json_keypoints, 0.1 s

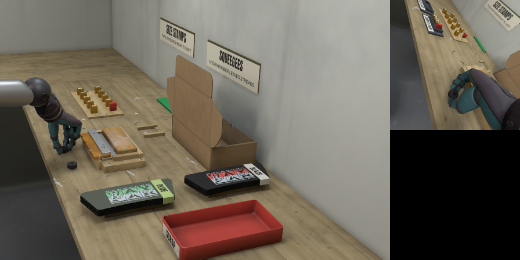R 497 9 16, 0 0 -100, 51 86 0, 20, tips 15 29 124, 23 65 125, 6 64 125, -10 43 56, -22 42 51. Base. Camera 684 -1385 631, 14 92 -37, 99 -13 4
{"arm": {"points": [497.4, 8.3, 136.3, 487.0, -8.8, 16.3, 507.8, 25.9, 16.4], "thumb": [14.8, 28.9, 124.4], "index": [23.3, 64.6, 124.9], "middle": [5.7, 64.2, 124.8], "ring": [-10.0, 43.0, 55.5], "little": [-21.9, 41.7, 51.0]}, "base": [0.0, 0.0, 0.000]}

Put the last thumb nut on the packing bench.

{"arm": {"points": [497.4, 8.7, 136.3, 490.7, -2.3, 16.3, 504.2, 20.3, 16.4], "thumb": [14.8, 31.9, 123.9], "index": [23.3, 63.1, 124.9], "middle": [5.7, 62.7, 124.8], "ring": [-10.1, 43.2, 55.1], "little": [-21.5, 41.7, 51.0]}, "base": [-0.1, 0.0, 0.000]}
